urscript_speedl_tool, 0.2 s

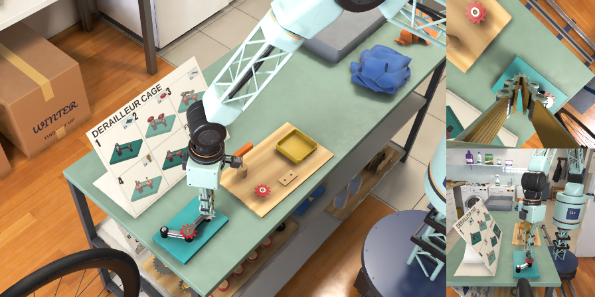R -33 1297 879, 0 100 -1, -17 -1 -99, 6. Camera 1385, 1 77 64, 100 -1 0

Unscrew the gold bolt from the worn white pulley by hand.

speedl(in_tool([0.000, -0.001, 0.000, 0.03, -0.02, -0.18]), a=5)
rq_move(231)
